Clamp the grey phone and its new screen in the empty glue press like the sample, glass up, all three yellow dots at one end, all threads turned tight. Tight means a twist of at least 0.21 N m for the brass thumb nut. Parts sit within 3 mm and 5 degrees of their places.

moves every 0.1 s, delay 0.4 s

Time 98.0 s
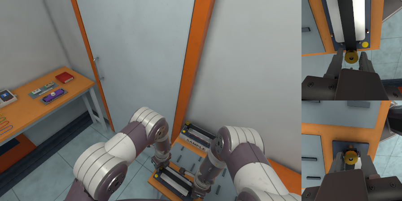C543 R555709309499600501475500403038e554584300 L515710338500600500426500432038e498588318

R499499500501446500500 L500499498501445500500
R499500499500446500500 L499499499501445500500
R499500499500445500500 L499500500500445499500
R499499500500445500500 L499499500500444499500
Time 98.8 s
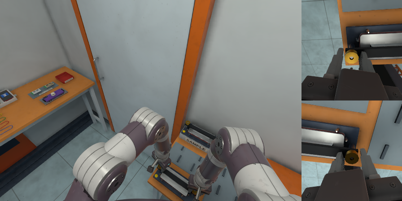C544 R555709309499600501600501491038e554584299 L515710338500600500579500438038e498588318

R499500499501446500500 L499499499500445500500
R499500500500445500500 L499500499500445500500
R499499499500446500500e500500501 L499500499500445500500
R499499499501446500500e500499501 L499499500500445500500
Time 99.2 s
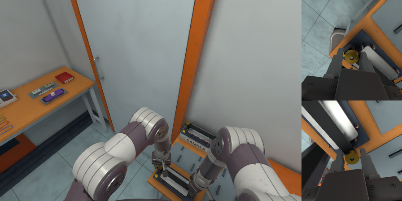C544 R555709309499600501581501558038e554584299 L515710337500600500600500505038e498588318

R499499499501445500500 L500499499500445500500
R499499499501445500500 L500499499501445499500
R499499499501445500500e499500497 L499499499501445500500
R500499499501445499500 L499499499500445500500
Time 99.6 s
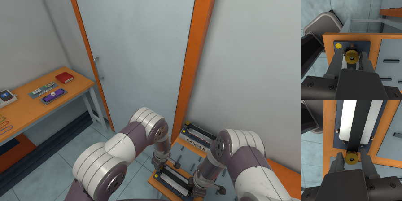C544 R555709309499600500504500600038e554584298 L515711337500600500557500582038e498588318

R500499500500452499485 L500499499500453500485
R499500500500490500500 L499500499500490500500
R499499499500531500500 L499499499500530500500
R498500499500551500500 L499499499500550499500
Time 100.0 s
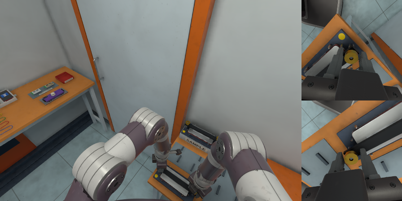C544 R555710309499600501438499578038e554584297 L515711338500600500489500599038e498588318

R498500499500555500500 L499499499500554499493
R498500499500555500495 L499499499500554500500
R498500499500555500500 L499499499500554500500
R499500499500555500500 L499499499500554500500
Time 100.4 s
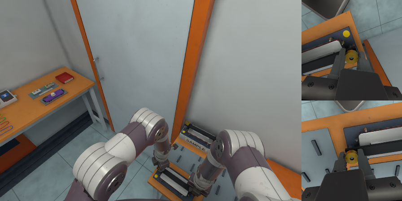C543 R555710309499600500424499565028e554584298 L515711338500600500471500596029e498589318

R499500499499556500500 L499499499500554500500
R499500499499556500500 L499499499500554500500
R499500499500555500500 L499499499500554500500
R499500499500554500500 L499499499500553500500
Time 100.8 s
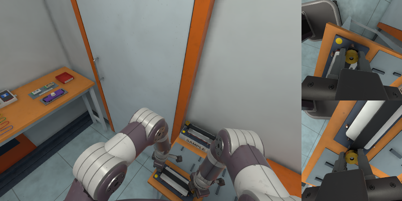C544 R555710309499600501501499600027e554584299 L515711338500600500557500582029e498589318

R499500499500554500500 L499499499500553500500
R499500499499554500500 L499499499500553500500
R499500498499554500500 L499499499500553500500
R499500498500554499500 L499499499500554500500
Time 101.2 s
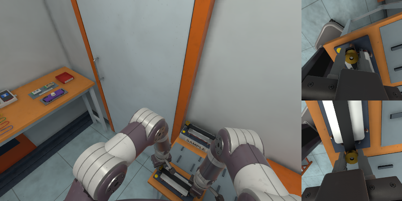C544 R555710309499600501573500568027e554584299 L515711338500600500598500517029e498589318

R499500498500554499500 L499500499500554500500
R499500498500554500500 L499500499500554500500
R499500498499551500490 L499500499500551500490
R499500498499539500500 L499499499500538500500
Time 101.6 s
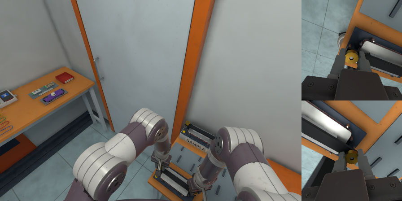C544 R555710309499600501600501506027e554584300 L515711338500600500587500451029e498589318

R499500498500525500500 L499499499500525500500
R499500497500518500500 L499499499500518500500
R499500497499516500500 L499499499500516500500
R499499499500500500500 L499499499500500500500
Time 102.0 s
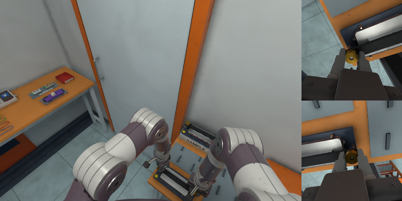C544 R555710309499600501575501434027e554584300 L515711338500600500527500404029e498589318

hold
hold
hold
hold
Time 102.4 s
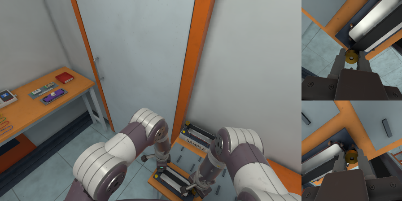C544 R555710309499600501552501414027e554584300 L515711337500600500496500400029e498589318

hold
R499499499500502500500 L499499499500503500500
R499499499500504500500 L499499499500505500500
R499499499500504500500 L499499499500504500500
hold
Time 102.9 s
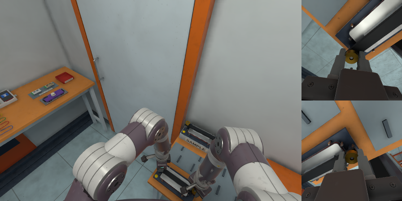C544 R555710309499600501555502417027e554584300 L515711337500600500502500400029e498589318

hold
L499499499500507500500
L499499499500514500500
L499499499500516500500
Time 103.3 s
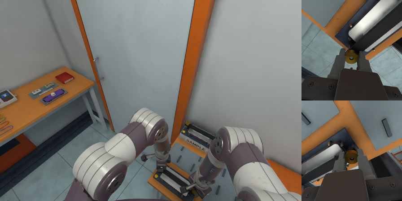C544 R555710309499600501553502415027e554584300 L515711337500600500497500400029e498589318

L499499499500516500500
L499499499500517500500
L499499499500517500500
L499499499500517500500
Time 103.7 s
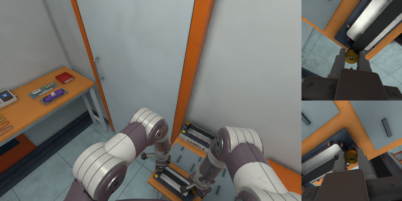C544 R555710309499600501553502415027e554584300 L515711337500600500484500401029e498589318

L499499499500516500500
R499499499500500500500 L499499499500498500500
hold
hold
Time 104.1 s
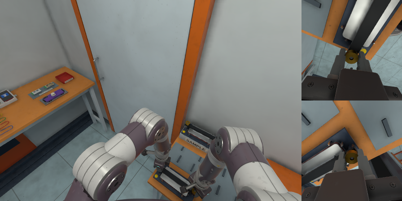C544 R555710309498600501553502415027e554584300 L515711337500600500461500408029e498589318

hold
hold
L499499499500502500500
L499499499500505500500
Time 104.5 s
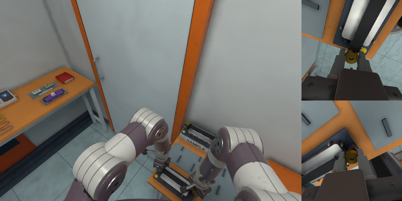C544 R555710309498600501553502415027e555584300 L515711337500600500459500409029e498589318

hold
hold
L499499499500508500500
L499499499500515500500
L499499499500517500500
